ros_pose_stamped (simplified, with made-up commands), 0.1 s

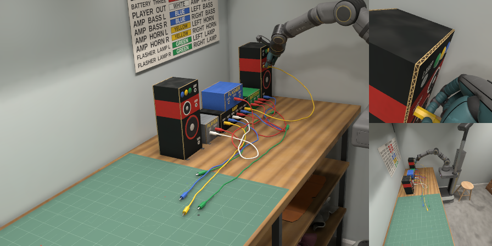R 642 -207 166, 47 8 -88, 2 -100 -9, 1, tips 14 29 90, 15 48 93, 6 38 53. Base. Camera -145 1584 664, 54 -77 -35, -83 -55 -7
pose: {position: {x: 0.6417, y: -0.2073, z: 0.1662}, orientation: {x: -0.970, y: 0.002, z: -0.240, w: 0.043}}
gripper: {position: 0.0015}
thumb: {thumb_x: 0.0141, thumb_y: 0.0288, thumb_z: 0.0901}
index: {index_x: 0.0154, index_y: 0.0477, index_z: 0.0927}
middle: {middle_x: 0.0057, middle_y: 0.0379, middle_z: 0.0531}
base: {forward: 0.0000, left: 0.0000, turn_left: 0.000}

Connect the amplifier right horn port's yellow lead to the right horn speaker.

pose: {position: {x: 0.6425, y: -0.2087, z: 0.1673}, orientation: {x: -0.969, y: -0.001, z: -0.242, w: 0.045}}
gripper: {position: 0.0000}
thumb: {thumb_x: 0.0146, thumb_y: 0.0302, thumb_z: 0.0896}
index: {index_x: 0.0156, index_y: 0.0452, index_z: 0.0917}
middle: {middle_x: 0.0057, middle_y: 0.0379, middle_z: 0.0530}
base: {forward: 0.0001, left: -0.0001, turn_left: 0.000}
